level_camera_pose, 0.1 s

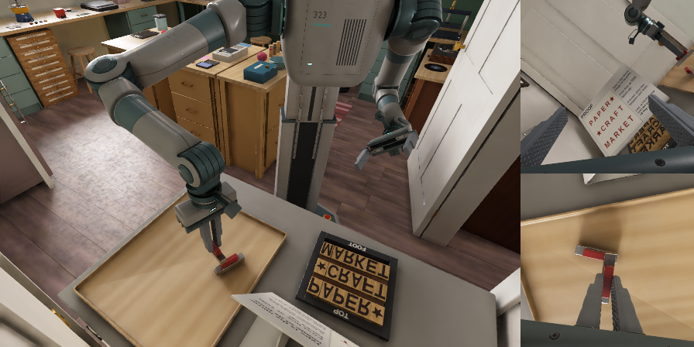R -108 591 401, -1 100 0, -77 -1 -64, 13. L 351 471 607, -54 -15 -83, -67 67 32, 128. Base. Camera 1530, 1 66 75, 100 -2 0
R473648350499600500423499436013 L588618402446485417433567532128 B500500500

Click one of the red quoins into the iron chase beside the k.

R495647351500600500429500430000
